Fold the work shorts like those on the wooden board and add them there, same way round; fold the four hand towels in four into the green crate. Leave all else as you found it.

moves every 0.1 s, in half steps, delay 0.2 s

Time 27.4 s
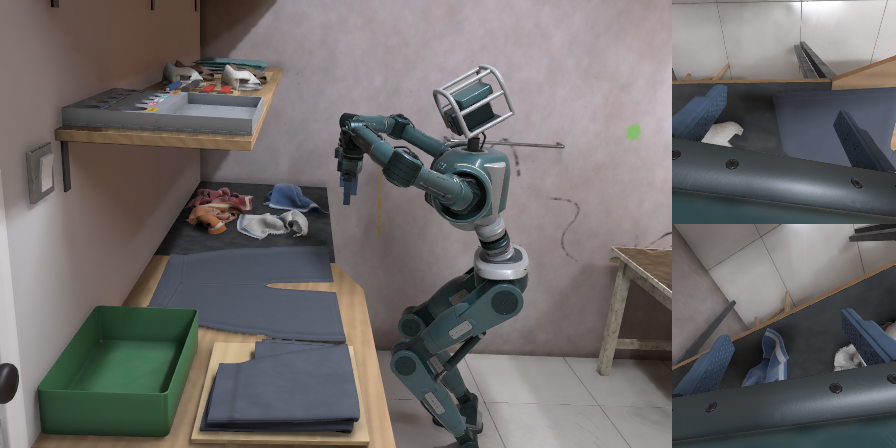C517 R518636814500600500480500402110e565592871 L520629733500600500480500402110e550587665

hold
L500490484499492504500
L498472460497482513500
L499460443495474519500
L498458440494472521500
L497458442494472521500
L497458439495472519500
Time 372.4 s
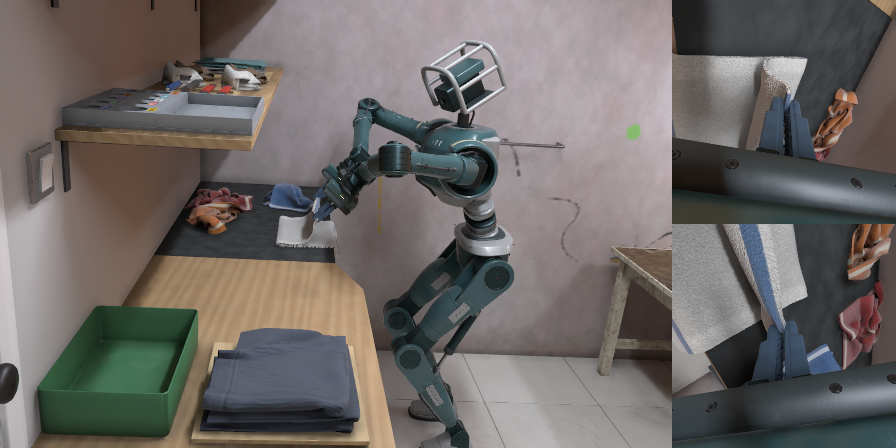C517 R491650802432573497427432497005e537579872 L494650742432573497427432497004e546584675

R549542503499500507500 L550544504499500507500
R546538503499500507500 L546538503499500507500
R539534502 L540534504499500507500
R534530502499500504500 L536530503
R534528502501500506500 L534530502499500504500
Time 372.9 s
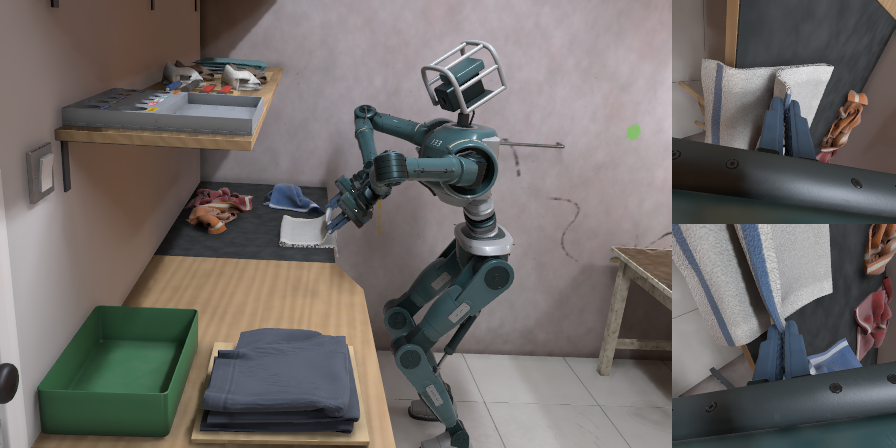C517 R502660803428569496431428497005e534585870 L505660743428569497431428497004e544590676

R527522501 L527524501
R513512500 L513510500500500503500
hold
R500500500499500502500 L500500500
hold
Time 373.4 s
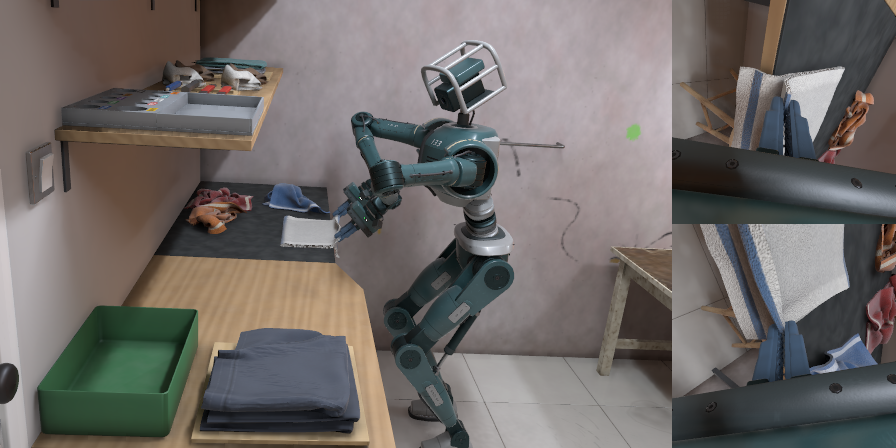C517 R509666803426567496433426496005e532592868 L512666743426567497433426497004e542597678

hold
hold
R500500500500500500510 L500500500500500500510
R500500500500500500505 L500500500500500500505
hold
hold
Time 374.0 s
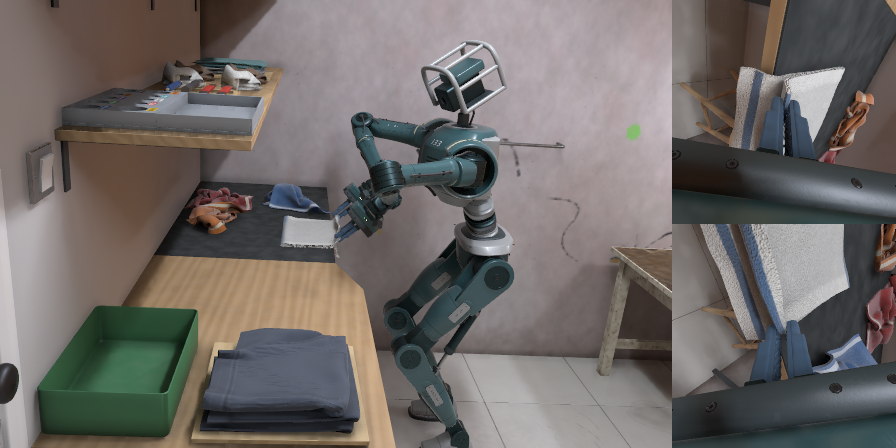C517 R509666803426567496433426497013e532592868 L512666743426567497433426497008e542597678

hold
hold
R500500500500500500508 L500500500500500500509
hold
hold
hold
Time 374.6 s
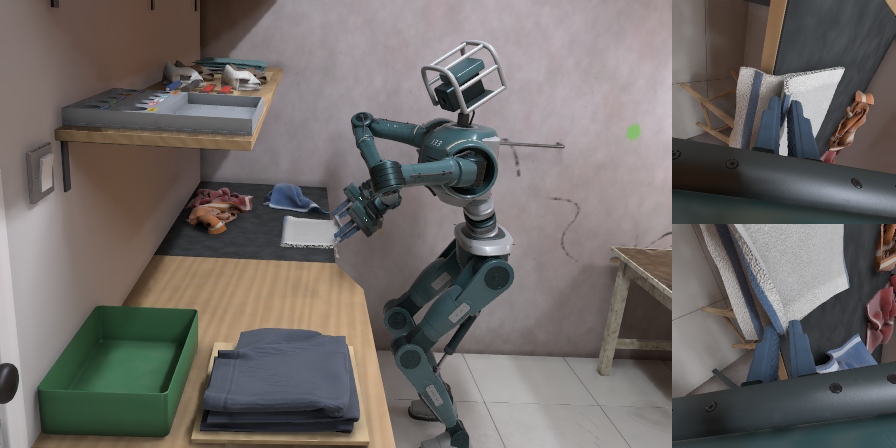C517 R509666803426567496433426497016e532592868 L512666743426567497433426497013e542597678

R500500500500500500509 L500500500500500500509
hold
hold
hold
R507498501501500493500e501486498 L506498499501500493500
R519494502501500483500 L517494501501500483500
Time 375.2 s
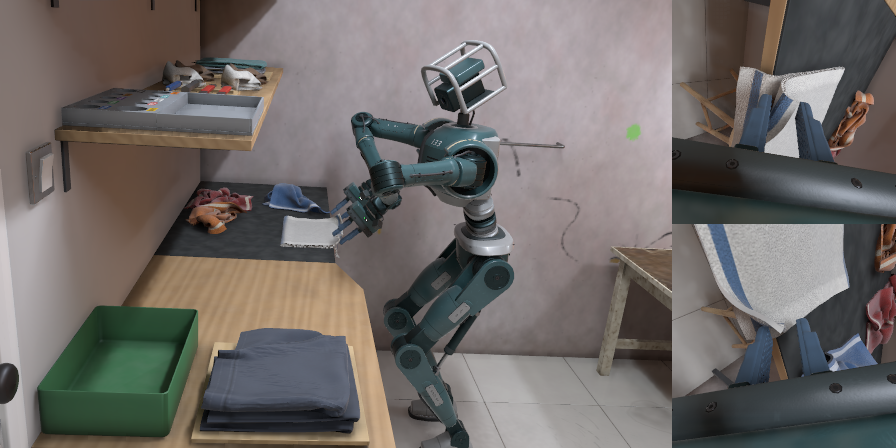C517 R509666803426567496433426497026e532592868 L512666743426567497433426497026e542597678

R527490501501500476500 L527490501501500476500e507470495
R530488503503500474500 L532490502501500473500
R526484503504500472500 L526484503501500473500
R517478501502500471500 L517478501502500471500
R512472501501500473500 L513472500502500471500
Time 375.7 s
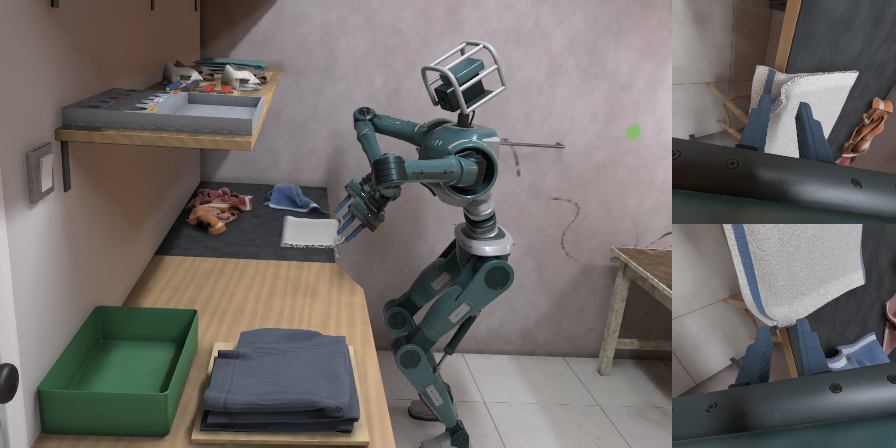C517 R514664803437578497422437496026e534587870 L517664743438578497422437496026e544592676

R512470501501500473500 L510468500501500473500
R508476499502500478500 L509476502500500480500
R503488500 L504490501
R500498500500500497500 L500498500500500497500
L500500500501500498500
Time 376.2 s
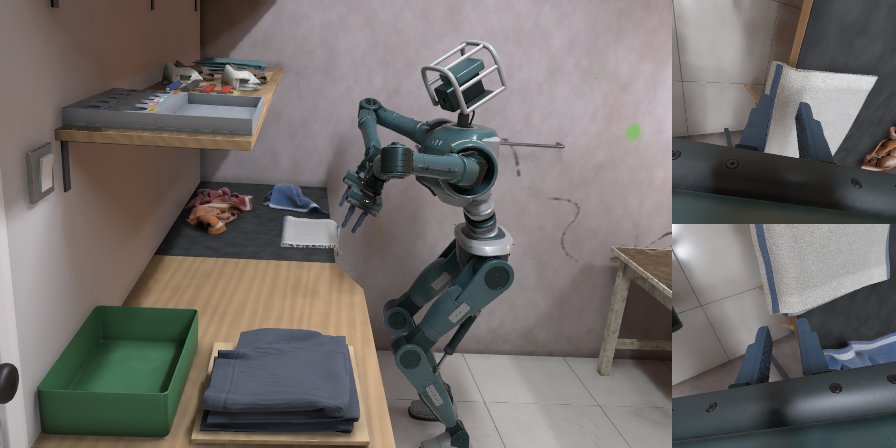C517 R518657803458591498409458496026e538579874 L521657743458591498409458496026e547584673

hold
hold
hold
hold
hold
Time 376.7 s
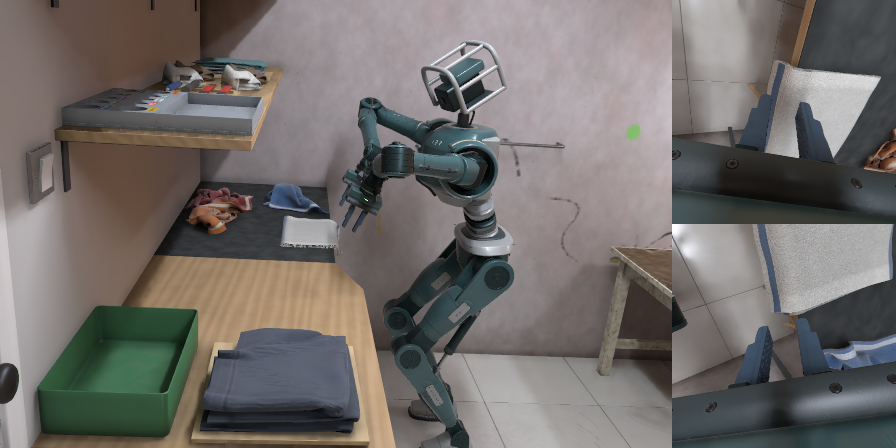C517 R518657803459591498409459496026e538578874 L521657743460591499409459496026e547584673

R502502501
hold
R500500500
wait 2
B502504500
B504510500
B506518500
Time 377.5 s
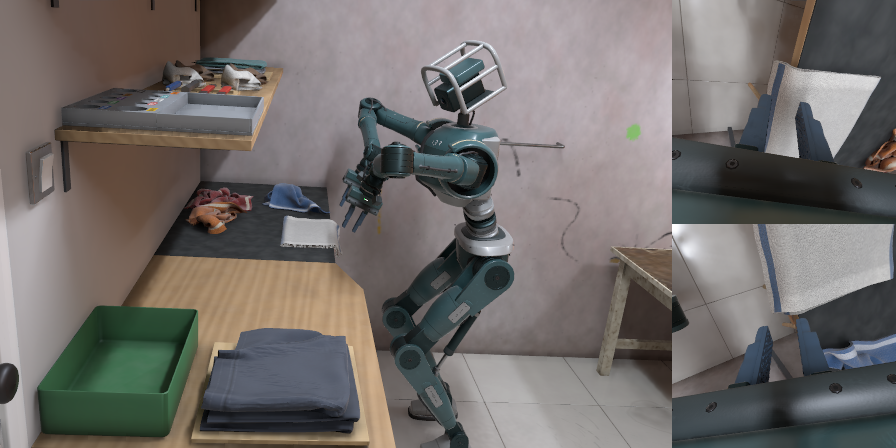C517 R518657803459591498409459496026e538578874 L521657743459591498409459496026e547584673

B508524500
B510528500
B511531500
B512533500
B512533501
